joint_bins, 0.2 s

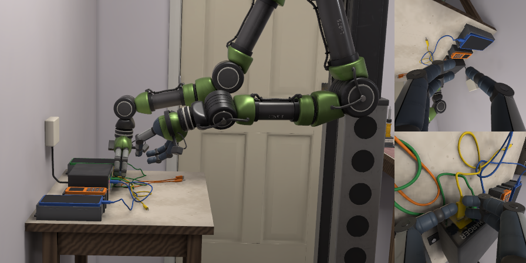R joints 3 17 61 -1 -74 -96, 566 -159 855, 2 63 -78, -8 78 63, 8, tips 0 -13 129, 12 11 129, -12 14 131. L joints 8 -27 117 31 -20 -172, 468 181 1012, 57 -44 -70, 81 45 37, 17, tips 0 17 146, 12 -16 147, -12 -17 147. Torso joints 788. Base. Camera 393 1727 1347, -4 -98 -17, -100 3 3

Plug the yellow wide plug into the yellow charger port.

128 127 129 128 128 128 16 128 128 128 128 128 129 128 128 129 128 128 128 128 128 128 34 128 128 128 128 128 128 128 128 128 128 128 128 128
